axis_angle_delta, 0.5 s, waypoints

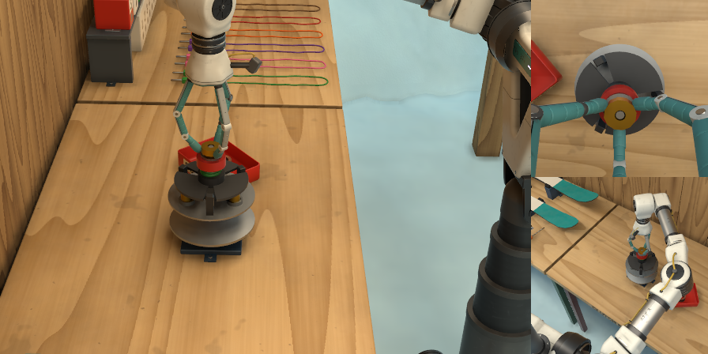R 645 -16 213, 0 1 -100, 55 83 0, 32, tips 0 -22 198, 20 12 200, -19 11 199. Camera 689 1416 1082, -9 -83 -55, -100 9 2

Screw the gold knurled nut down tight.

position: 0.0 0.1 0.1; rotation: 0.00 0.00 1.00 45.7; gripper: 4.1; thumb: 0.0 -0.5 0.0; index: 0.4 0.2 0.0; middle: -0.3 0.3 -0.1
